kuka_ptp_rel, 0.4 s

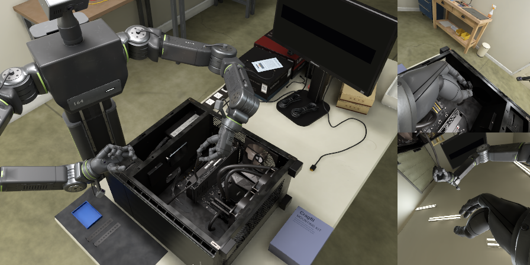R joints 85 50 -116 121 -95 -56 64, 493 -46 430, 82 26 50, -40 90 18, 28, tips 13 19 104, 20 59 105, 5 59 105, -8 34 56, -18 33 50. L joints 72 53 -64 86 116 -67 30, 542 166 362, -46 -67 -58, -89 33 32, 5, tips 14 -27 104, 13 -51 106, 5 -38 52, -9 -36 47, -18 -35 43. Torso joints 776. Base. Camera 1099 -192 1169, -58 36 -73, 55 83 -2

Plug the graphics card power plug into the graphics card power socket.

R: PTP_REL {A1 0.17, A2 -6.82, A3 2.38, A4 -2.51, A5 10.34, A6 6.40, A7 -7.92}
R: GRIP(28.0)
L: PTP_REL {A1 0.72, A2 2.63, A3 -3.34, A4 0.45, A5 3.52, A6 1.70, A7 12.83}
L: GRIP(0.0)
